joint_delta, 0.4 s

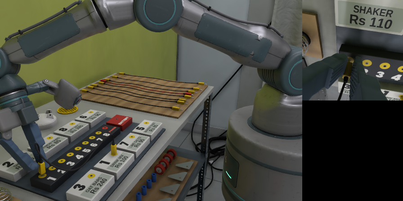R joints -12 60 54 18 84 -141, 663 208 911, -35 24 -91, -54 -84 -1, 10. Torso joints 164. Base. Camera 395 750 1283, 2 -93 -36, -100 -2 0

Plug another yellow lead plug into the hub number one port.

R497500513491479501490 B500500500
